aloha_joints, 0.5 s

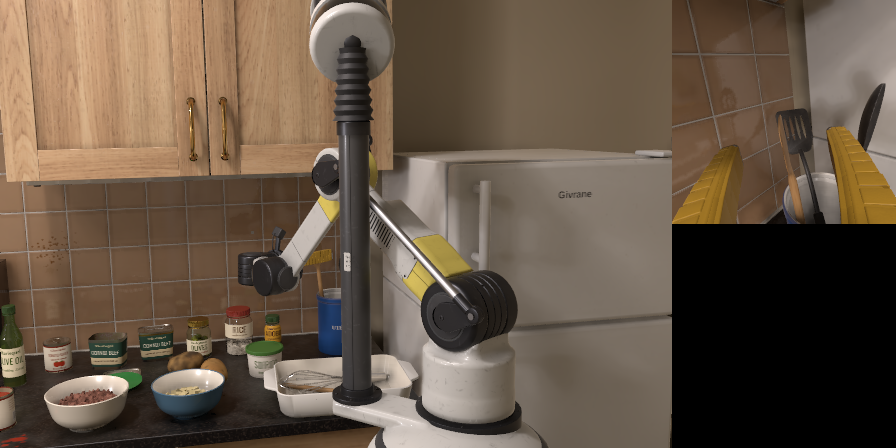R joints -74 55 135 -88 72 -95, 468 638 277, 100 4 -4, 4 -100 8, 89. Torso joints 230. Camera -989 -427 625, 82 55 -15, 56 -83 -2
[-1.294, 0.965, 2.353, -1.530, 1.257, -1.665, 0.80, 0.230]

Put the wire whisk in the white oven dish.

[-1.328, 0.907, 2.321, -1.528, 1.290, -1.654, 0.80, 0.230]
